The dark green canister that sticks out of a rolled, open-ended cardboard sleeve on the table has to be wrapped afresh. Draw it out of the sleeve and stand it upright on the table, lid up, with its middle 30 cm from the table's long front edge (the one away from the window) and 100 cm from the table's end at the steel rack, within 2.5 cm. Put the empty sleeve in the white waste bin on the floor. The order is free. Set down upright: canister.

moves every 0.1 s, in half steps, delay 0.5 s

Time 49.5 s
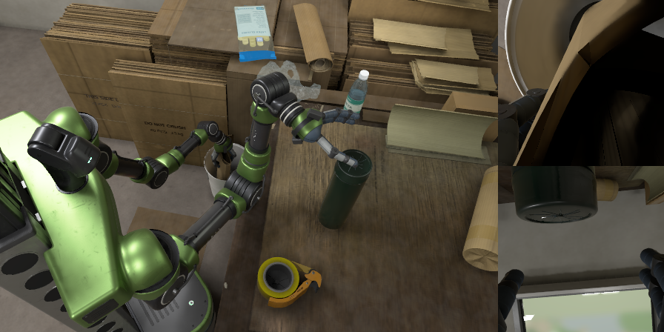C555 R569674396595528485516500599123t500429645i512570647m488570647e503740400 L478869517497598481596508526037t500529645i512475646m488474646e414798453

L500500500
L500504502
L500510502
L500512504
L500512504
L500512504
L500512504
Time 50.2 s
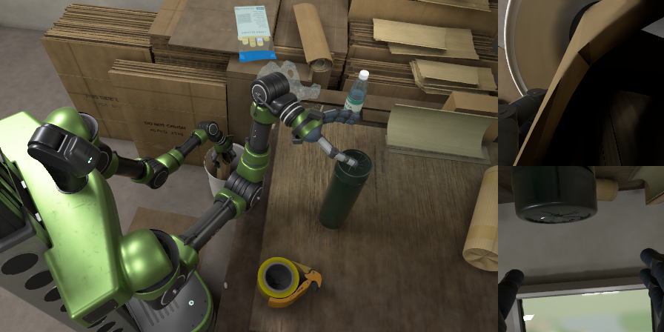C555 R569674396595528485516500599123t500429645i512570647m488570647e503740400 L479869517497598481596508526037t500529645i512475646m488474646e414798454

L501512506
L501510506
L501510506
L500512504
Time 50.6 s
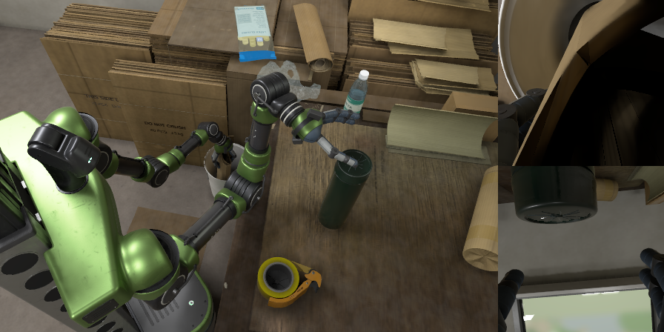C555 R569674396595528485516500599123t500429645i512570647m488570647e503740400 L479872518497598481596508526037t500529645i512475646m488474646e415797455

L500512504
L500512502
L500512502
L498512500502500500500i500503499m500504499
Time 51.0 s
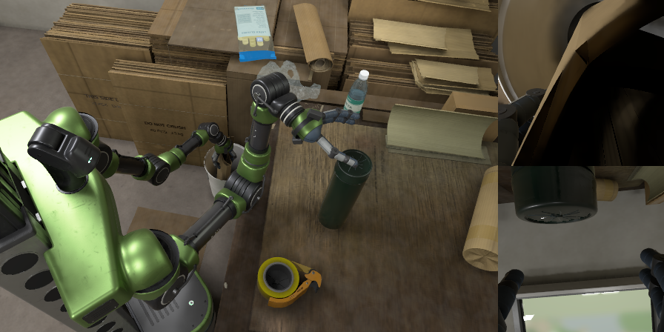C555 R569674396595528485516500599123t500429645i512570647m488570647e503740400 L479874519497598480596508526037t500528645i512475646m488474646e415796457

L498512500
L500512500
L500514500
L500514498
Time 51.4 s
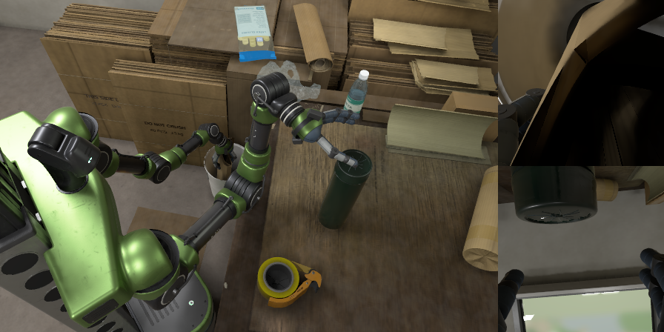C555 R569674396595528485516500599123t500429645i512570647m488570647e503740400 L479877519497598480596508526037t500528645i512475646m488474646e416795458

L500514498
L500512498
L500510500
hold
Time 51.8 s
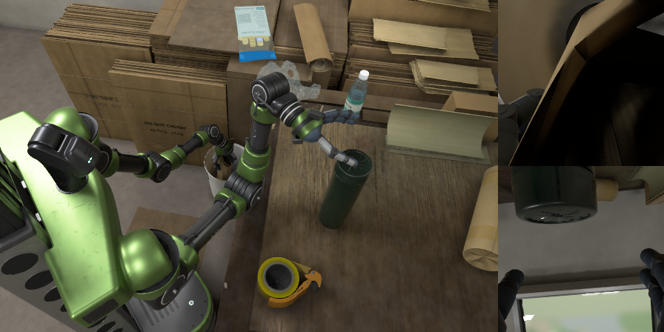C555 R569674396595528485516500599123t500429645i512570647m488570647e503740400 L479879520497598481596508526037t500528645i512475646m488474646e417794459

hold
hold
Lt500496500i500502500m500503500
Lt500499500i500501500m500501500
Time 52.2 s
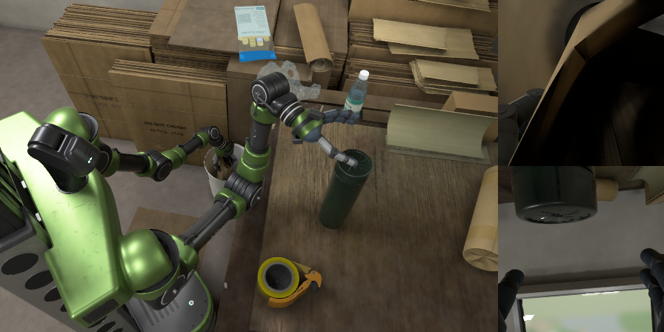C555 R569674396595528485516500599123t500429645i512570647m488570647e503740400 L479881519497598481596508526037t500528645i512475646m488474646e417794459

Lt500501500i500499500m500499500
Lt500502500i500498500m500498500
Lt500503500i500497500m500497500
Lt500504500i500496500m500496500
Lt500511499i500487500m500489500
Lt500522499i500480500m500481500
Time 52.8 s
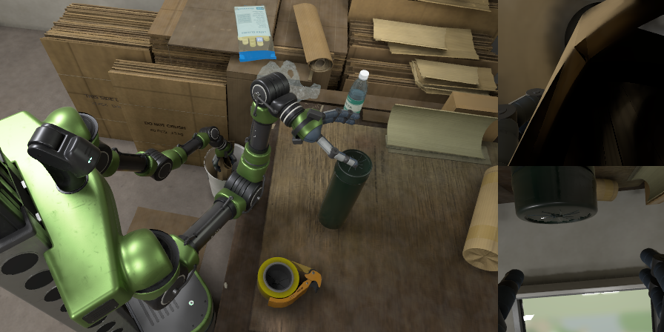C555 R569674396595528485516500599123t500429645i512570647m488570647e503740400 L479882520497598481596508526039t500530646i512474646m488473646e418793460

Lt500526498i500479500m500480500
Lt500522498i500486500m500486500
Lt500514498
Lt500506499
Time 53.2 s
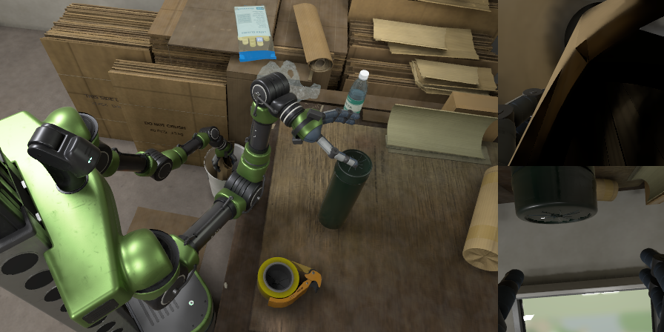C555 R569674396595528485516500599123t500429645i512570647m488570647e503740400 L479882520497598481596508526056t500538645i512466646m488466646e417793460

Lt500505500i500495500m500495500
L500498498t500509500i500489500m500489500
L502494498
L504488500t500504501m500494500
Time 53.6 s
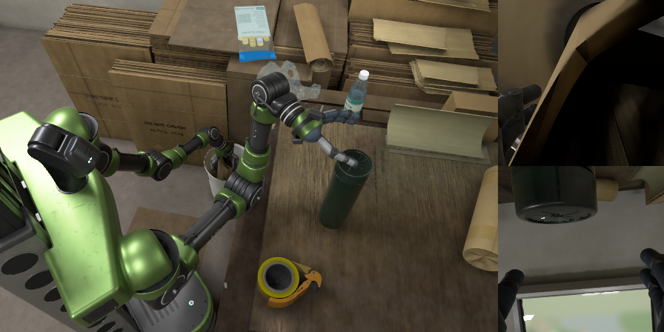C555 R569674396595528485516500599123t500429645i512570647m488570647e503740400 L479882520498598481596508526096t500563643i512449647m488449646e417793460

L506480501t500499501
L506468501t500496502
L506460501t500494502
L506456501i500502501m500503501
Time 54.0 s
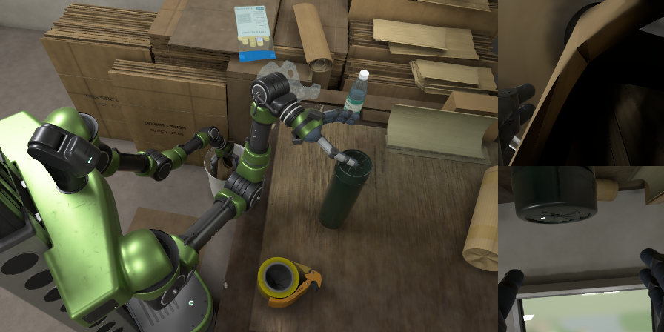C555 R569674396595528485516500599123t500429645i512570647m488570647e503740400 L479881520498598481596508526115t500572643i512440647m488440646e417793460

L504450502t500494502i500505501m500505501
L502446500t500494502
L502440498
L500434498t500497500i500501500
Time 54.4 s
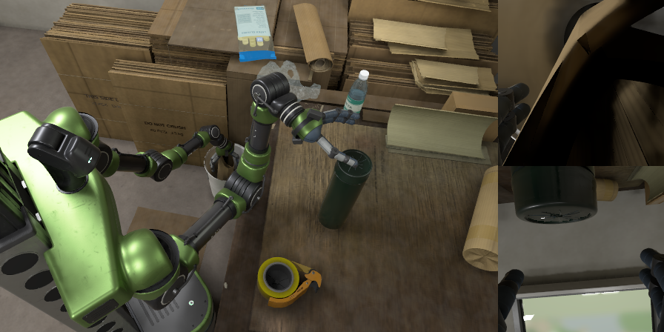C555 R569674396595528485516500599123t500429645i512570647m488570647e503740400 L480878520497598481596508526115t500570645i512438647m488438646e417794459

L496428500t500502498i500496499m500495499
L486422501t500502499i500497499m500497499
L476418503t500500499i500496499m500496499
L458426504
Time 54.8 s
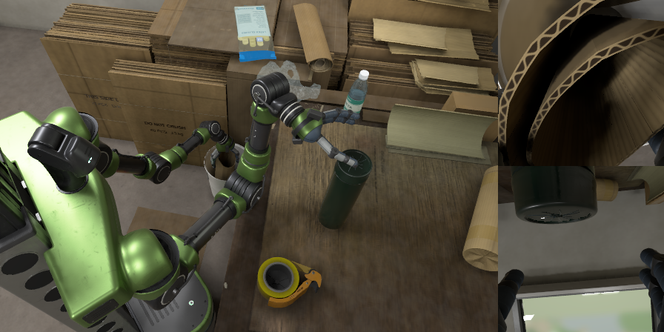C555 R569674396595528485516500599123t500429645i512570647m488570647e503740400 L481869520497598481596508526104t500563647i512442648m488443647e416796457

L445440508
L443464508m500499500
L454482507
L472492505
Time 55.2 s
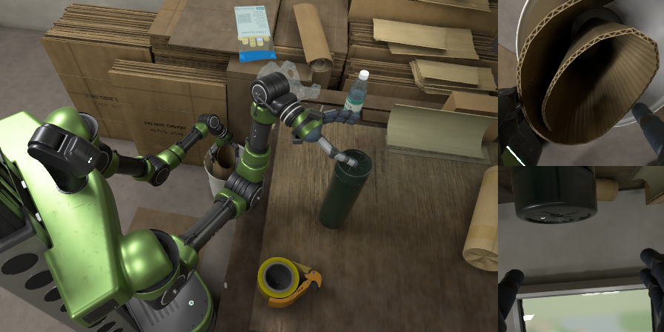C555 R569674396595528485516500599123t500429645i512570647m488570647e503740400 L479857520497598481596507526107t500564646i512439647m488440647e414797455

hold
L494498501
hold
hold
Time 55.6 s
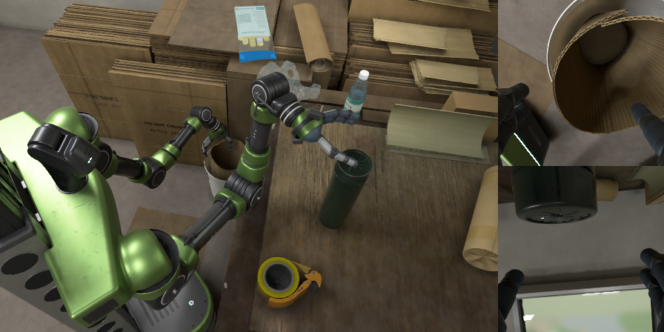C555 R569674396595528485516500599123t500429645i512570647m488570647e503740400 L470850522498598481596507526107t500563646i512438646m488438646e410799454

hold
L490498497t500499500i500501500m500501500
L477498496502500500500t500497500i500503500m500503500
L459498494508502497500t500496501i500504501m500504501
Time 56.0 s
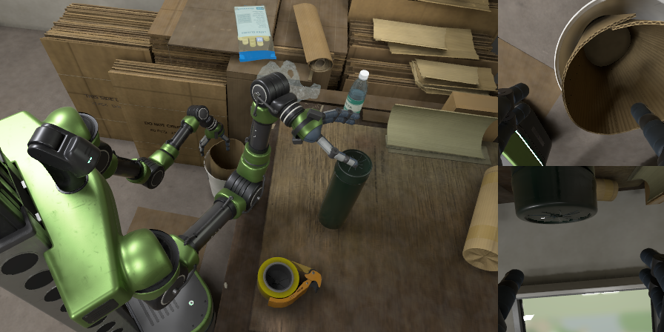C555 R569674396595528485516500599123t500429645i512570647m488570647e503740400 L469850522497598481596508526107t500563646i512438646m488438646e409799454

L445502494515504494500t500497500i500504500m500504500
L439514492523508491500t500497500m500503500
L443526492531512489500t500493501i500505501m500505501
L455542491533512488500t500496500i500504500m500504500
L467554493531510489500t500499500i500502500m500502500
L481562494521506494500t500495500i500505500m500505500
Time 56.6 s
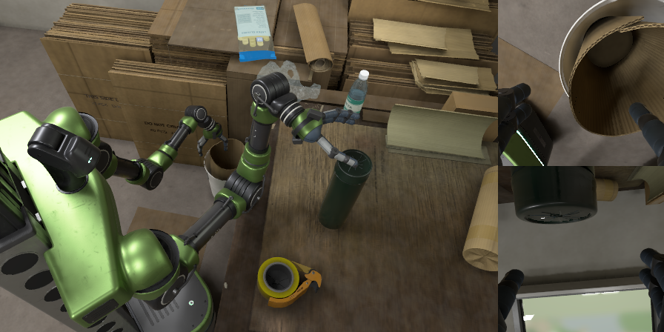C555 R569674396595528485516500599123t500429645i512570647m488570647e503740400 L464850522498599484597506526101t500559646i512442647m488441647e406802451

L490566497512504497500t500497500i500504500m500504500
L496566498i500504500m500504500
L498564500t500497500i500504500m500504500
L500562500i500504500m500504500
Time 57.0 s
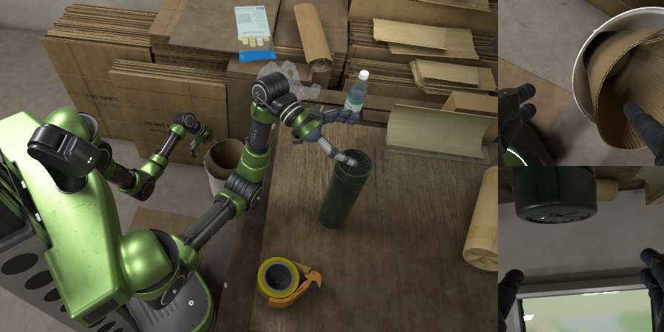C555 R569674396595528485516500599123t500429645i512570647m488570647e503740400 L456856521504600501598495520091t500554646i512446647m488446647e398807439

L502558500t500493500i500504500m500504500
L504552500t500497500i500504500m500504500
L504546500t500497500i500505500m500504500
L502534500t500502500i500505500m500504500
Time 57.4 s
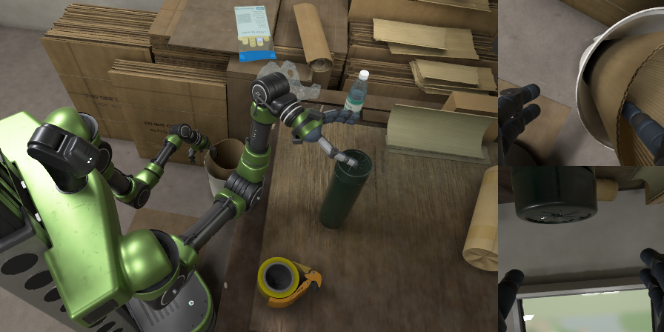C555 R569674396595528485516500599123t500429645i512570647m488570647e503740400 L455867521506600506598493518083t500551646i512451647m488450647e397808437

L502524498i500505500m500505500
Lt500498500i500501500m500502500
Lt500492499i500504500m500504500
L500500500t500491499i500504500m500504500
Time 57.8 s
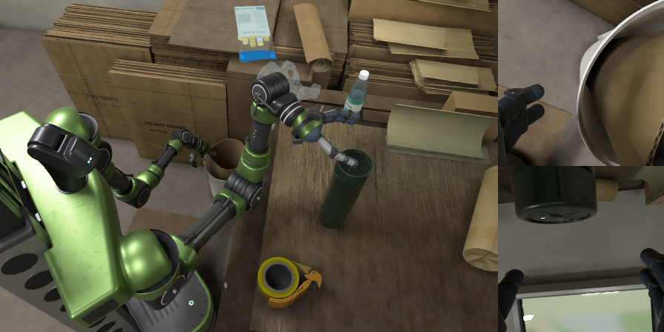C555 R569674396595528485516500599123t500429645i512570647m488570647e503740400 L455875521506600506598493518075t500546646i512455647m488455647e397808438

Lt500490499i500507499m500506499
Lt500490499i500509499m500509499
Lt500490499i500509499m500510499
Lt500490498i500510499m500510499
